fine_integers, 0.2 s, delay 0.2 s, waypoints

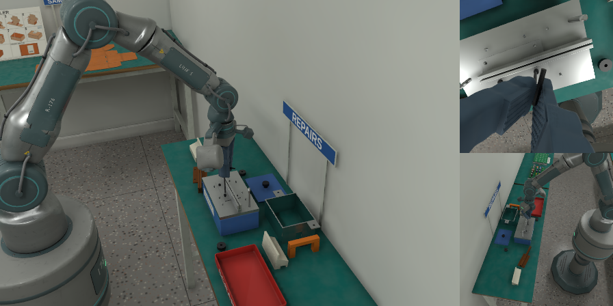R 534 154 171, 0 1 -100, -43 -90 -1, 3. Base. Camera 438 -901 898, 9 84 -53, 99 -13 -3
53356,15448,17104,-30564,6844,-42,267,0,0,0

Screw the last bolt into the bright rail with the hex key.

53334,15436,16829,-30578,7080,-116,17,10,19,1
